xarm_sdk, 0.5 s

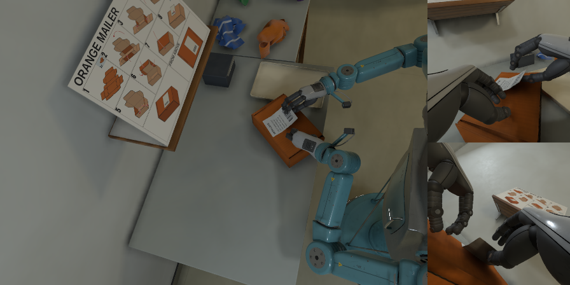R 513 -230 909, 63 49 -60, 48 36 80, 22, tips 15 28 124, 21 66 125, 4 65 125. L 461 -159 884, 19 -58 -80, -98 -1 -22, 17, tips 15 -31 124, 21 -63 125, 4 -63 125. Base. Camera 437 335 1906, 28 -35 -89, -94 -28 -18
right.set_servo_cartesian([513.4, -229.8, 909.5, 126.8, -0.3, 127.6])
right.set_gripper_position(198)
right.move_thumb(15.0, 28.0, 124.2)
right.move_index(21.0, 65.5, 125.1)
right.move_middle(3.7, 65.2, 125.2)
left.set_servo_cartesian([460.9, -158.7, 884.4, -164.5, -34.3, -98.3])
left.set_gripper_position(150)
left.move_thumb(15.0, -30.9, 124.2)
left.move_index(21.4, -62.8, 125.1)
left.move_middle(4.4, -63.0, 125.2)
base.move(0.0, 0.0, 0.0)

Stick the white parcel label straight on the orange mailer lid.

right.set_servo_cartesian([512.2, -231.2, 907.0, 126.1, 0.0, 128.7])
right.set_gripper_position(201)
right.move_thumb(15.6, 28.0, 124.2)
right.move_index(20.4, 65.8, 125.0)
right.move_middle(3.8, 64.5, 125.4)
left.set_servo_cartesian([461.1, -158.6, 878.4, -164.5, -34.4, -98.4])
left.move_thumb(15.2, -30.9, 124.2)
left.move_index(21.6, -62.4, 125.3)
left.move_middle(4.4, -63.1, 125.1)
